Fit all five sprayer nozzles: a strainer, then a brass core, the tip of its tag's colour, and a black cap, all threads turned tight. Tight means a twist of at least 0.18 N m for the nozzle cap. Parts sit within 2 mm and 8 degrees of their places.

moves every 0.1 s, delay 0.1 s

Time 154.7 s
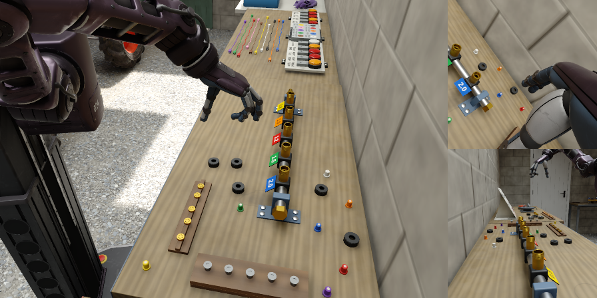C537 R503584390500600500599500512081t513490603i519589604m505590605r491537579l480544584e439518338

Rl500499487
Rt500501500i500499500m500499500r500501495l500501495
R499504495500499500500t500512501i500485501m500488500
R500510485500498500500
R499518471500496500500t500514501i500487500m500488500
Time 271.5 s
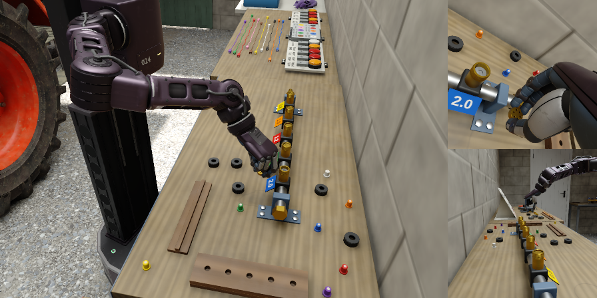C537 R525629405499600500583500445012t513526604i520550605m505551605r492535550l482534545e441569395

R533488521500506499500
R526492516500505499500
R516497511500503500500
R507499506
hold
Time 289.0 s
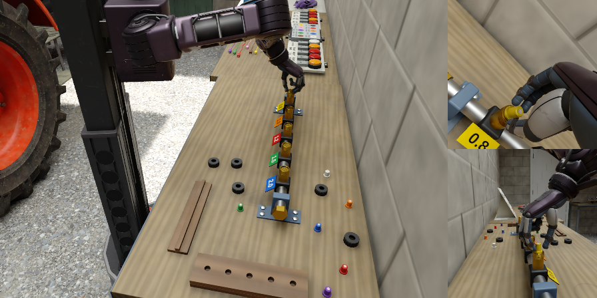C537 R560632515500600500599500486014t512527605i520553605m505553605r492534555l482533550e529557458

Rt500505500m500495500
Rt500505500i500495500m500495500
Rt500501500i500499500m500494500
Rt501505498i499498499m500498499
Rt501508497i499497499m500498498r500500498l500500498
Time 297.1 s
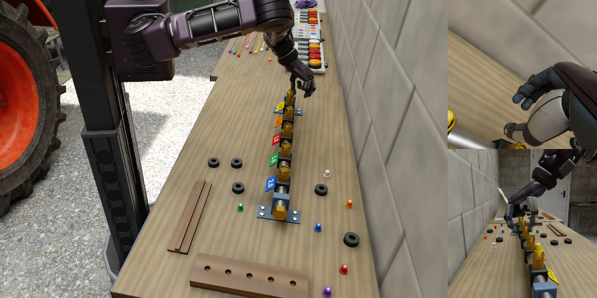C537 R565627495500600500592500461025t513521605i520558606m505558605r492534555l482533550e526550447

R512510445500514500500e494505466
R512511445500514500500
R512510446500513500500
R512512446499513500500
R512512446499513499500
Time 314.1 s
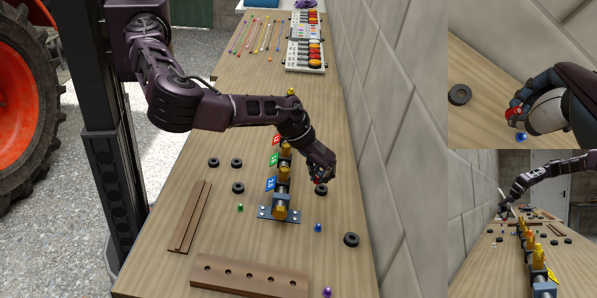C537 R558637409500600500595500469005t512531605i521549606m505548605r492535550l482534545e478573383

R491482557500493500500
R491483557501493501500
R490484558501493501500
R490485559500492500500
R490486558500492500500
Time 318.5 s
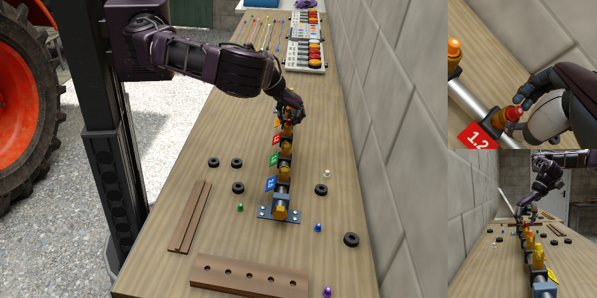C537 R549632464500600500600500494023t513521605i520557605m505557605r492534555l482533550e508567403

R508486482500504500500
R503487467500504500500
R495488455500504500500
R485488449500504500500
R478491448500504500500
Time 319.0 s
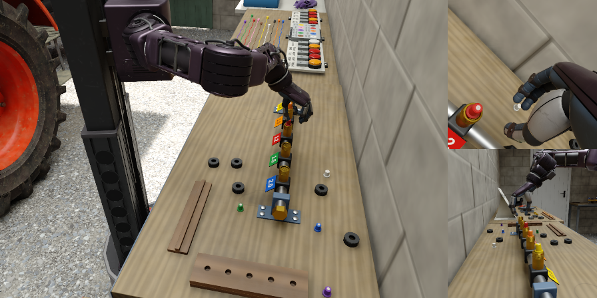C537 R551624452500600500599500488025t513521605i520558605m505558605r492534555l482533550e499564395

R474494449499504500500
R472498451499504500500
R470502452499504500500
R468506453500504500500
R466512455500505500500e432526493
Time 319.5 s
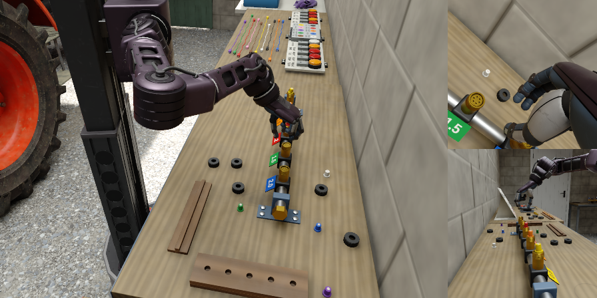C537 R538622426500600500598500481025t513521605i520558605m505558605r492534555l482533550e469571381

R465518458500505501500e434526499
R465526464499504501500e441523505
R466533469499504500500
R469538479499504500500
R474540488500504500500e469508508
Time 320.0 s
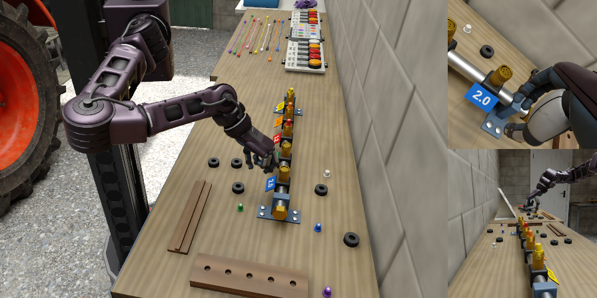C537 R520632406500600500597500474025t513521605i520558605m505558605r492534555l482533550e438582381

R481536495500504501500e484508506
R489526500500503500500e495504503
R495514502
hold
hold
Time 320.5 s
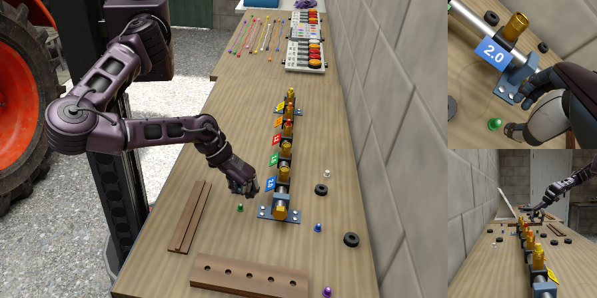C537 R511647403500600500595500469025t513521605i520558605m505558605r492534555l482533550e429585384

hold
hold
R501500501
R502500500
hold
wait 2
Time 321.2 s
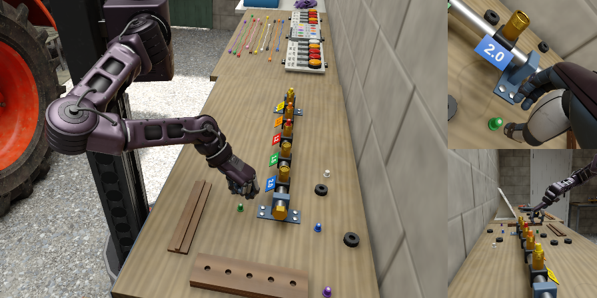C537 R512648403500600500595500469025t513521605i520558605m505558605r492534555l482533550e430585383

R500509501t500503500i500497500m500497500e506496498
R500517501t500506499i500499500m500498499e511493496
R500522501t500503500i500497500m500498500e515492495
R500522501t500504499i500499500m500499500e515493495
R500517501t500499500e514496497
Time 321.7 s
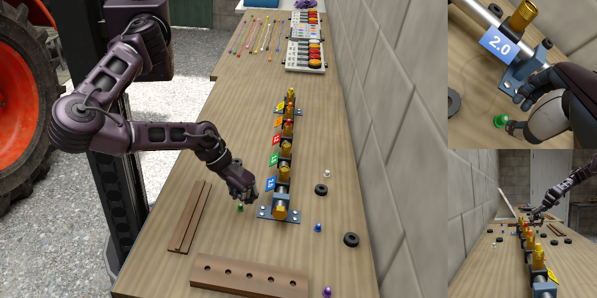C537 R512653403500600500595500469019t513525604i520557605m505556605r492534555l482533550e433583382

R500511501i500499500e511497498
R500506501e509497499
R500504501e506497499
hold
hold
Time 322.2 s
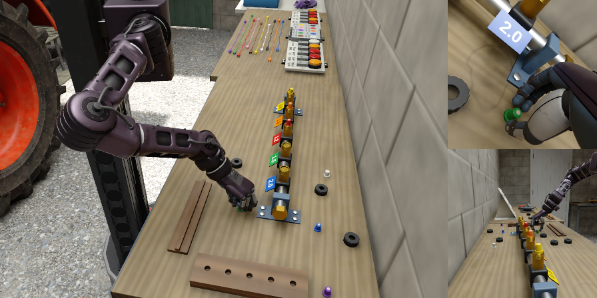C537 R511659403500600500595500469019t512524604i520555605m505555605r492534555l482533550e438581381

hold
Rt500504500i500496500m500496500
hold
Ri500496500m500495500
Rt500504500i500496500m500495500
Ri500496500m500495500
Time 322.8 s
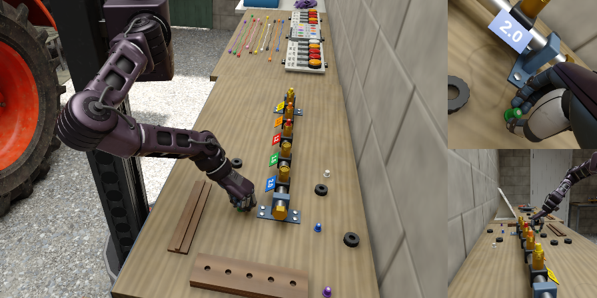C537 R512659403500600500595500469012t513527604i520551605m505551605r492534555l482533550e438581381

Rt500504500i500496500m500495500
Rt500499500i499500500m500495500
Rt500504499i499499499m500499499
Rt501507498i499498499m500499498r499500498l501500498
Rt501506498m500501499
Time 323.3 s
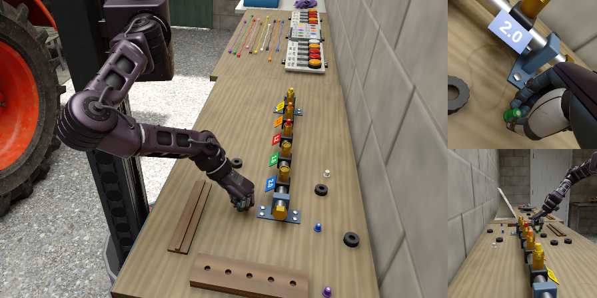C537 R512659403500600500595500469008t513528605i520549605m505546606r492534555l482533550e438581381

Rt500505499m500498500r500500497
Ri500497499m500497499l500500498
hold
hold
R501488502500498500500m500498499r500501499
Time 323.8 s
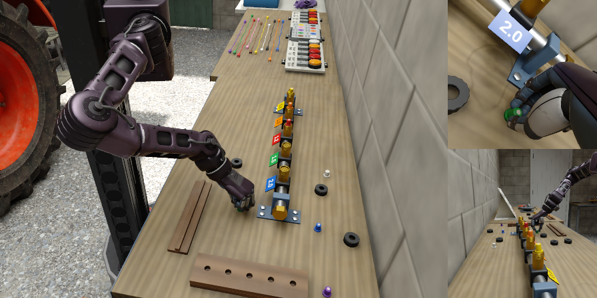C537 R512659403500600500595500469006t513529605i520549605m505547605r492533552l482533547e438581381

R502475503500495500500e493486500
R506461508500493501500
R511453514500491501500
R519450521500490500500t500506498
R524452527500489500500r499501499l500501499
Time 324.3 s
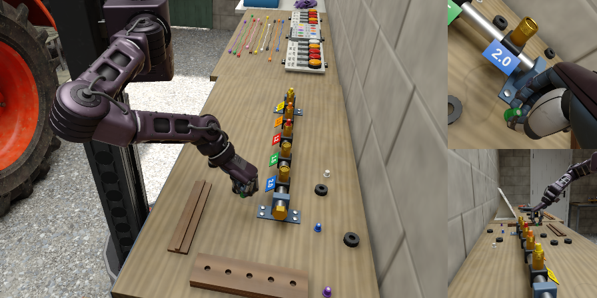C537 R514645405500600500597500477006t513529605i520549605m505547605r492534551l482533546e436575381

R530458533500489500500i499497499
R533464537500490500500m500497499r500501498
R536471540500490500500m500498499r500500499
R537476542500490500500t501504499i500497500
R538484542500490500500
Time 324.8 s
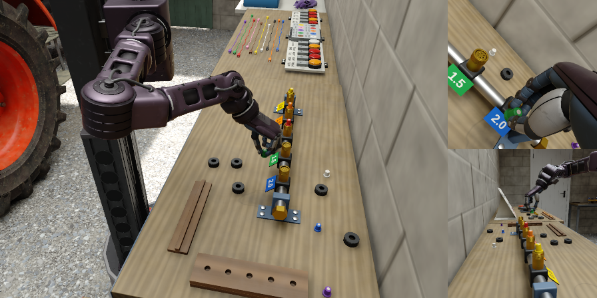C537 R528625421499600500600501495006t512529604i520549605m505547605r492535550l482534545e453573379

R535493540500490499500r500500501
R527503531500492499500
R518509522500493499500
R508508511
hold
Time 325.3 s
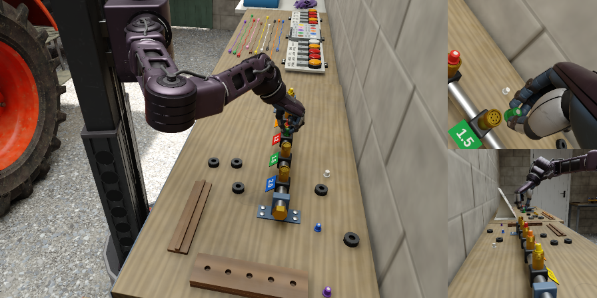C537 R544623438500600500599500510006t513529604i520549606m505547605r492535551l482534545e477573383

R500500501500500500500
hold
R500499501
hold
R499506500t500505498
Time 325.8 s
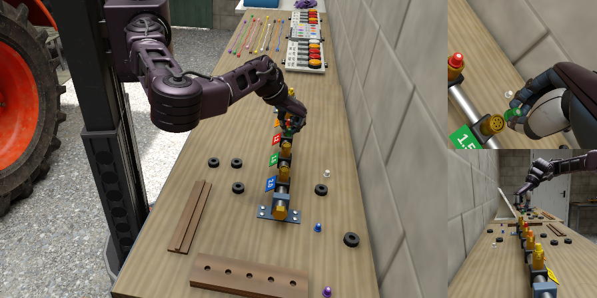C537 R545624439500600500599500512006t513529604i520549606m505547605r492535551l482534545e479573383

R499518501e501501499
R499522501e502502501
R500517501t501505499r500500499e502502501
R500510501
R499506501
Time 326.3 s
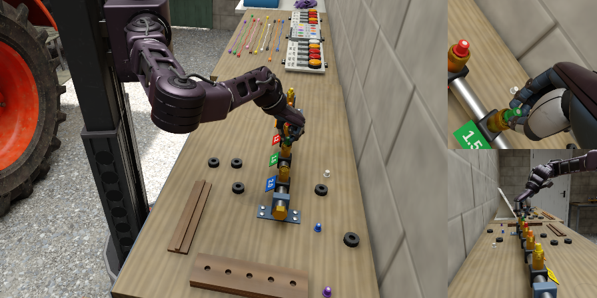C537 R545631438500600500599500512006t513529604i520549606m505547605r492535550l482534545e480574384

R499504501t500503499i499498499m500499499
Rt500500499i500501500m500500501r500500501
Rt500498500i500503500m500502500
Rt500496500i500505500m500505500
Rt500492500i500509499m500510499r500500501l500500501
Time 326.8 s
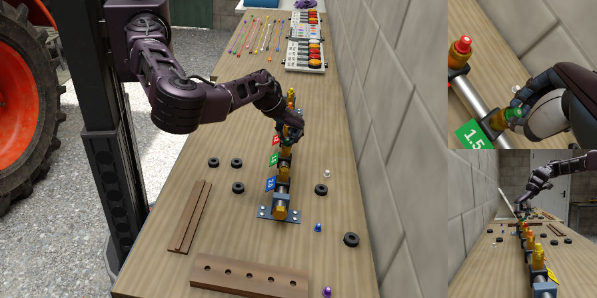C537 R545632438500600500599500512009t512528604i520550606m505548605r492535551l482534545e480574384

Ri500507500m500508500r500500502l500499502
Rt500497500i500504500l500499503
hold
Ri500499500r500500502l501499502
Rl500500501
Rl500500501
Rr500499501l500500501
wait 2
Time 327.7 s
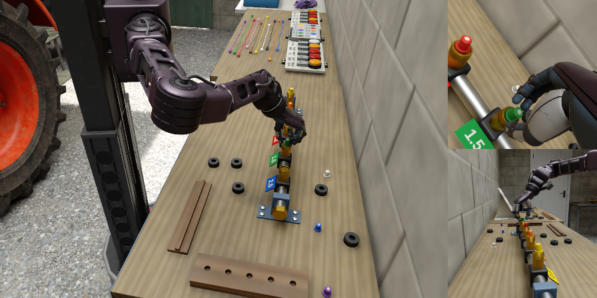C537 R545633438500600500599500512022t512522604i520557605m505557605r492534555l482533550e480574384

Rr500500501
hold
R499499502
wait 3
R499491501t500498500i500502500m500501500
R500484499
R502484491
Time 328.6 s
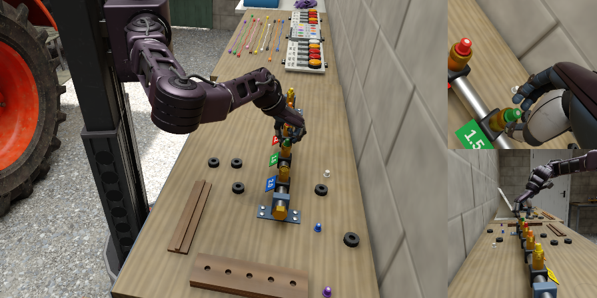C537 R544630439500600500599500512024t512521604i520557605m505557605r492534556l482533550e480574384

R505490481
R509497468
R512502458
R514506452
R514508450
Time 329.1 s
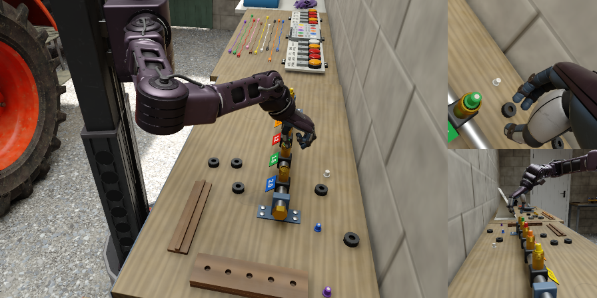C537 R548628424500600500599500512026t512520604i520558605m505558605r492534556l482533550e473573381

R514511450
R514514450
R514518451
R514521454
R512526459
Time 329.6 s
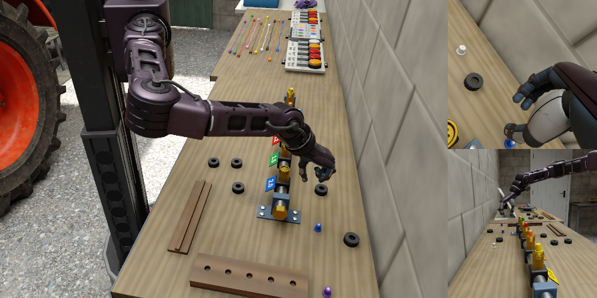C537 R555635399500600501599500512026t512520604i520558605m505558605r492534556l482533550e469574381

R510528466
R506526479
R502522490
R500513498
hold
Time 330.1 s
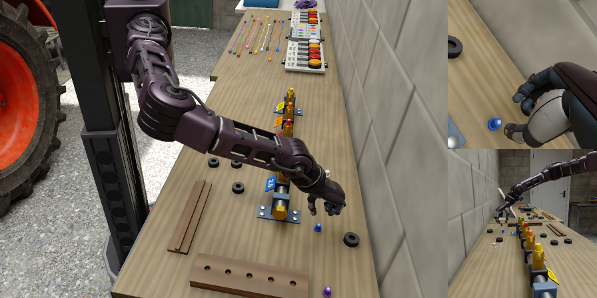C537 R558647386500600500599500512026t512520604i520558605m505558605r492534556l482533550e474576382

hold
hold
hold
R499508501t500501500i500499500
R499517500t501505499i499497499m500498499r500500499l500500499e508501502
R499522500t500503500i500497500m500497500r500499500l501500500
